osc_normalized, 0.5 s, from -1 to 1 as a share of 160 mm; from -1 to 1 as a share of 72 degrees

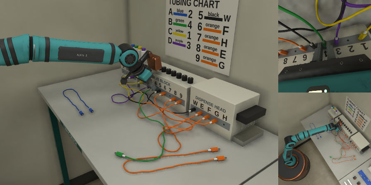R 967 -286 917, 58 -10 -81, 18 98 0, 13. Camera 197 -1045 1384, 61 68 -42, 73 -68 -3

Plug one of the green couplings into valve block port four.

[-0.024, 0.005, -0.004, 0.000, 0.000, 0.000, 0.99]
